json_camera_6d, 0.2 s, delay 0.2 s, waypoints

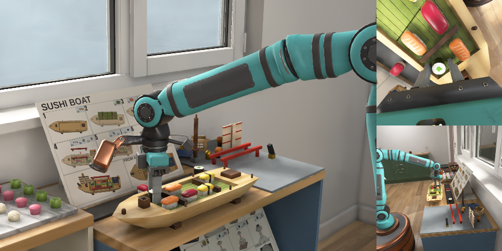R -86 176 1446, -2 97 25, 27 25 -93, 42. Camera 596, 2 -97 -25
{"arm": {"position": [-0.086, 0.176, 1.446], "rotation": [0.961, -0.052, 0.270, 0.274, 0.250, -0.929], "gripper": 0.042}}

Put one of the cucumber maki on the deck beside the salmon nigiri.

{"arm": {"position": [-0.085, 0.157, 1.441], "rotation": [0.961, -0.047, 0.271, 0.274, 0.249, -0.929], "gripper": 0.042}}
